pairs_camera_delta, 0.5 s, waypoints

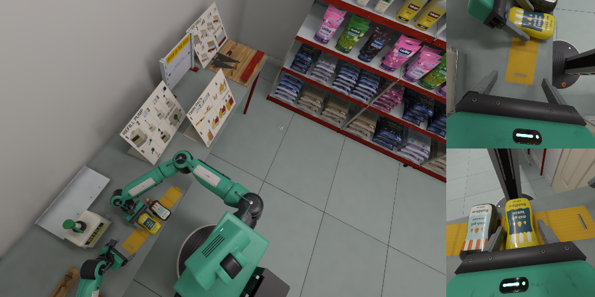R -407 398 1190, 55 72 42, -56 69 -46, 74. L -485 495 1088, 17 4 98, 82 55 -16, 98. Base. Camera 2143, 10 -43 -90

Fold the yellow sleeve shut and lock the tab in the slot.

R: position x=-7 y=-12 z=-7 rotation rx=+0.1 ry=+0.2 rz=-0.1 grip=-5 | L: position x=+0 y=+0 z=+0 | base forward=+0 left=+0 turn_left=+0.0
